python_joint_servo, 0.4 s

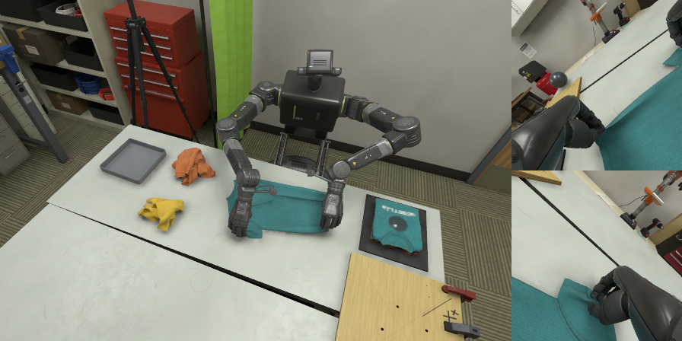R joints 103 21 -81 58 -121 64 -139, 774 -146 16, 1 0 -100, 100 0 1, 8, tips 15 35 124, 21 57 125, 4 60 125, -13 58 122, -28 57 110. L joints 131 33 -121 97 55 -51 82, 688 148 50, 21 0 -98, -98 0 -21, 0, tips 12 -47 123, 21 -49 125, 4 -51 127, -13 -47 122, -28 -49 110. Torso joints 99. Base. Camera 1369 29 1026, -67 -15 -73, -25 97 2
right.servo_j([1.804, 0.371, -1.409, 1.011, -2.113, 1.121, -2.428])
right.gripper.move(0.008)
right.move_thumb(0.015, 0.035, 0.124)
right.move_index(0.021, 0.057, 0.125)
right.move_middle(0.004, 0.060, 0.125)
right.move_ring(-0.013, 0.058, 0.122)
right.move_little(-0.028, 0.057, 0.110)
left.servo_j([2.284, 0.577, -2.118, 1.684, 0.967, -0.894, 1.438])
left.gripper.move(0.000)
left.move_thumb(0.012, -0.047, 0.123)
left.move_index(0.021, -0.049, 0.125)
left.move_middle(0.004, -0.051, 0.127)
left.move_ring(-0.013, -0.047, 0.122)
left.move_little(-0.028, -0.049, 0.110)
torso.move(0.099)
base.move(0.000, 0.000, 0.000)

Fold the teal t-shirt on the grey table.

right.servo_j([1.801, 0.378, -1.412, 1.029, -2.115, 1.128, -2.418])
right.gripper.move(0.000)
right.move_thumb(0.015, 0.042, 0.124)
right.move_index(0.021, 0.049, 0.125)
right.move_middle(0.004, 0.053, 0.125)
right.move_ring(-0.013, 0.049, 0.122)
right.move_little(-0.028, 0.049, 0.110)
left.servo_j([2.285, 0.577, -2.118, 1.684, 0.968, -0.895, 1.437])
left.move_thumb(0.018, -0.073, 0.109)
left.move_index(0.019, -0.032, 0.117)
left.move_middle(0.005, -0.041, 0.121)
